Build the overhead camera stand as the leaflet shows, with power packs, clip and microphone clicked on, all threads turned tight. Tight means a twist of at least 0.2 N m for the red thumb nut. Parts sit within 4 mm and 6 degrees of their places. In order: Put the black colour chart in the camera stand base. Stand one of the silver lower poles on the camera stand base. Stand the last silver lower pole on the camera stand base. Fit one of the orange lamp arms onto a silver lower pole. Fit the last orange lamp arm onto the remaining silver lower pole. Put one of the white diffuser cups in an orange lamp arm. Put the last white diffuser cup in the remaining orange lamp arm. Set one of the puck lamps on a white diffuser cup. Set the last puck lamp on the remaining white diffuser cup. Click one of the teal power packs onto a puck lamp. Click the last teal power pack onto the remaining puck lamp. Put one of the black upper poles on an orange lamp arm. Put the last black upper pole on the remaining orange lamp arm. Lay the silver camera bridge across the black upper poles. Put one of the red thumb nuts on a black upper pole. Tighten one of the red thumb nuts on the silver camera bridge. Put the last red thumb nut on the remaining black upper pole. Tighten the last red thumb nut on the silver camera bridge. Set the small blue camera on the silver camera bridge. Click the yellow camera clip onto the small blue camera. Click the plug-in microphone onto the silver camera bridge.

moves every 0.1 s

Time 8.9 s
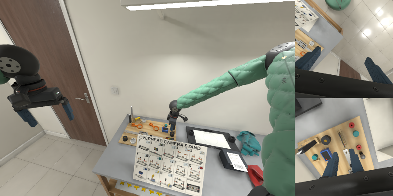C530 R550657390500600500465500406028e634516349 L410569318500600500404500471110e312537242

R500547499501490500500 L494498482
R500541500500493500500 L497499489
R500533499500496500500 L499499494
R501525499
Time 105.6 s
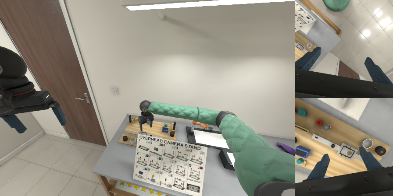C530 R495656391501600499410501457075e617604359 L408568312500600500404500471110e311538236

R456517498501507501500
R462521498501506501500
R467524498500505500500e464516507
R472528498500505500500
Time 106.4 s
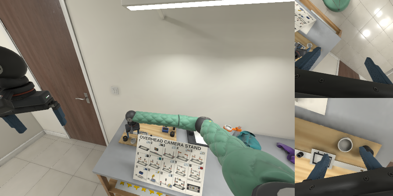C530 R471680390500600500405500469075e594619362 L408569312500600500404500471110e311538237

R497522499
R500514499
R501508500
hold
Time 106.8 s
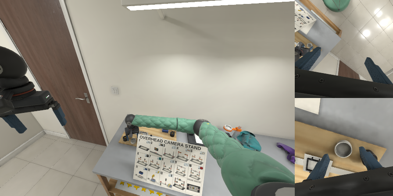C530 R469687390501600499405501470075e592623360 L408568312500600500404500471110e311538237

R501499499
hold
R501499499
Re496498503
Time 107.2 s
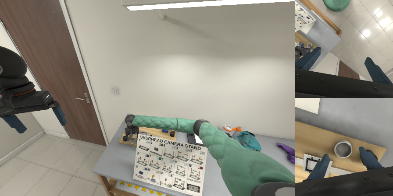C530 R469687390501600500405500470075e592623360 L408568312500600500404500471110e311538237

hold
hold
R502503499500501500500
R502508500
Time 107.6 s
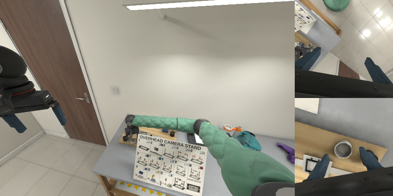C530 R469688390501600500404500471075e592622361 L408568312500600500404500471110e311538237

R502512500
R502514500501500501500
R502512499
R502508499
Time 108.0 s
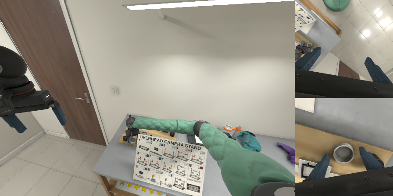C530 R470694391500600500404500471075e592624359 L408568312500600500404500471110e311538237

R501503499
R501501499
hold
R501499500500500500460
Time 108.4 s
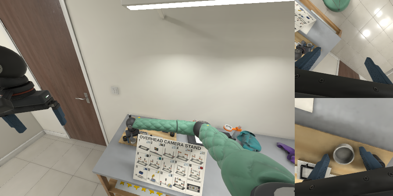C530 R470695391500600500404500471075e592625359 L408568312500600500404500471110e311538237

R501499500500500500460
R501499499500500500460
R501498499500500500460
R501498499500500500490
R501498499500500500490
R501499499500500500490
hold
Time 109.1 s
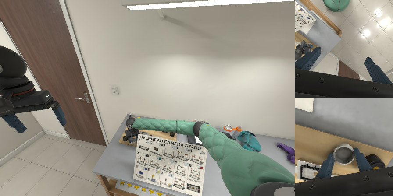C530 R470695391500600500404500471049e592625359 L408568312500600500404500471110e311538237

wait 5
R503499500
hold
R503499499
hold
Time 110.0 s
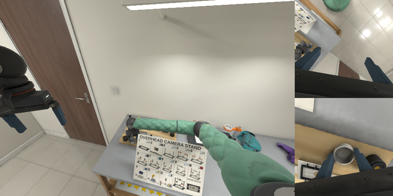C530 R470695391500600500404500471049e592625359 L408568312500600500404500471110e311538237

hold
R502493500
R504486500
R512480501
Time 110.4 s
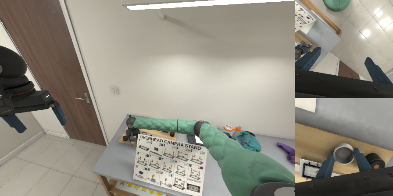C530 R471692391500600500404500471049e593624359 L408568312500600500404500471110e311538237

R523476501
R536473502e530484498
R544473503e535481496
R549473505e539481493
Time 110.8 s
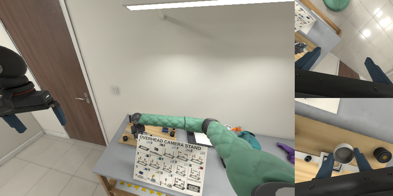C530 R484683392500600501404500471049e606618358 L409568312500600500404500471110e311538237

R551475504e539482491
R551477504500500501500e540482488
R552477504e541480486
R552477504
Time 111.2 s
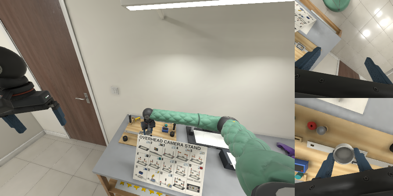C530 R505673394499600501404499471049e625609352 L408568312500600500404500471110e311538236

R552479504
R551479504
R552478505
R552478505
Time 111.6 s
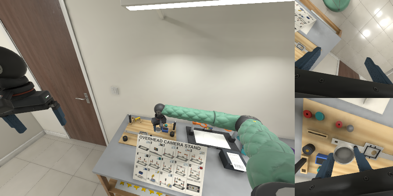C530 R526664396499600501404499471049e642600343 L408568312500600500404500471110e311538236

R551479504500500501500e533477479
R551478504e532476478
R552478504e530476477
R551478503
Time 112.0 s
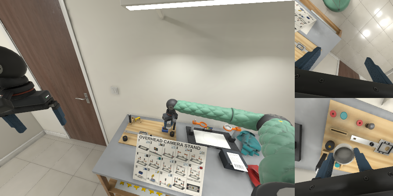C530 R547655398498600501404498471049e657589333 L408568312500600500404500471110e310538237

R551477504
R550478504500500500500
R551478504
R552478504
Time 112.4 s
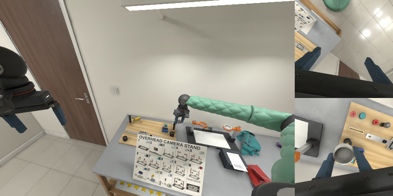C530 R569647401497600501404498471049e668579321 L408568312500600500404500471110e310538237

R550478504
R549479503500500500500
R549479503
R546482503500500501500
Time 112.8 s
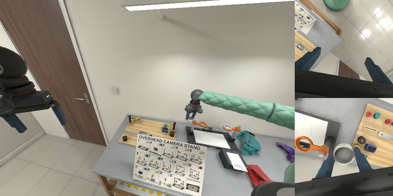C530 R590638403497600501405497470049e677571309 L408568313500600500404500471110e310538237

R545486503
R540491503
R539495503
R533501502
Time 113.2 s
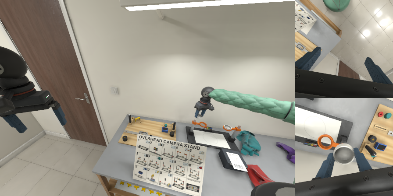C530 R608635405496600500405496471049e681565300 L408568313500600500404500471110e310539237

R530506502501500500500
R525511501
R521516500
R516522500
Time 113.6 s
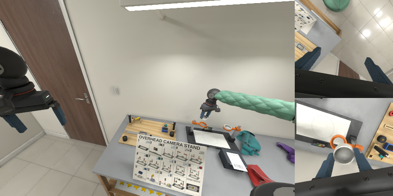C530 R619640406496600501405496470049e683562296 L407568313500600500404500471110e310539237

R511526500
R507528499
R503523499
R501516499
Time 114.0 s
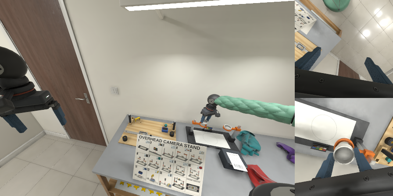C530 R623652406496600501405496471049e682564297 L407568313500600500404500471110e309539237

R500508499
R499502498
hold
hold
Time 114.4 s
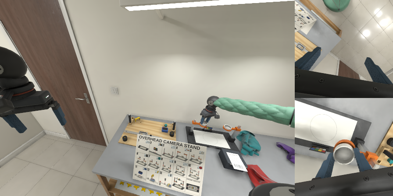C530 R623654406496600501405496470049e682565297 L407568313500600500404500471110e310539237

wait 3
R499498498
R498498498
hold
hold
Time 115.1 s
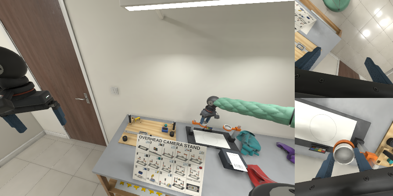C530 R622654406496600501405496470049e682565297 L407568313500600500404500471110e310539237

hold
R499499499
R498501499501500499500
R498501499
R499501499
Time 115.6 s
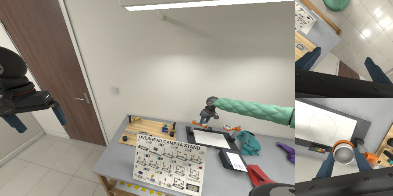C530 R622655406497600502404497470049e682565297 L407568313500600500404500471110e310539237

R500500499
R500500499
R499500499
R499500499
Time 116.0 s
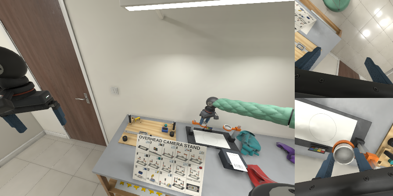C530 R622656406497600502405497470049e682565298 L407568313500600500404500471110e310539237

R499501498
R500502498
R499502499
R499501499
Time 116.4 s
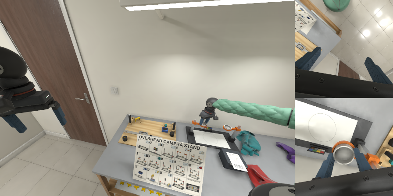C530 R622658406497600502404497470049e682566298 L407568313500600500404500471110e310539237

hold
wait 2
R500499499501500500515
hold
hold
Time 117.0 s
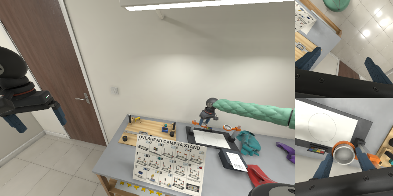C530 R622658406496600503405497470064e682566298 L407568313500600500404500471110e310539237

hold
R499494498
R499488498
R498479499
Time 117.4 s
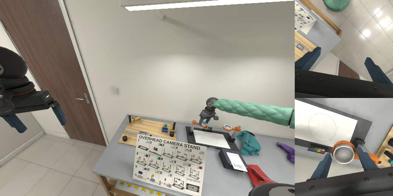C530 R622656406496600503404497470064e682565297 L407568313500600500404500471110e310539237

R495471499
R490469498500500500503
R484472497
R476478497
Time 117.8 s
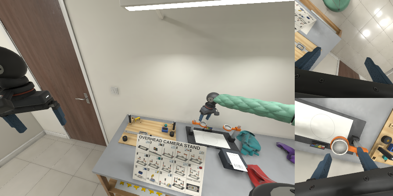C530 R618645406497600503404498470067e682563297 L407568313500600500404500471110e309539237

R469484498
R463490497
R459494497e488513525
R453499496499500499500
